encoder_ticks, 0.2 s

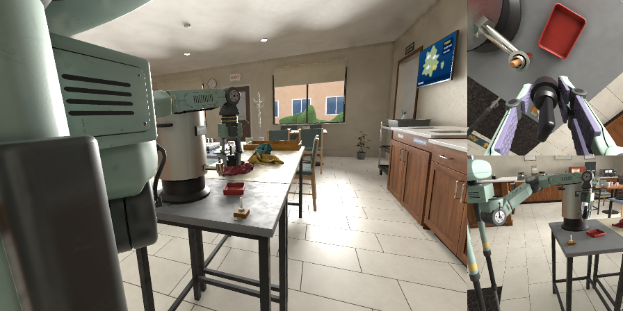R joints -49 114 92 74 67 95 -70, 804 100 169, 0 1 -100, 69 -72 0, 40. Torso joints 605. Base. Camera 57 -264 338, 89 42 -18, 42 -91 -5
1490,3346,3090,2894,2807,3130,1257,40,605,0,0,2048

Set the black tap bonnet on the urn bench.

1493,3312,3111,2956,2830,3078,1229,31,605,0,0,2048
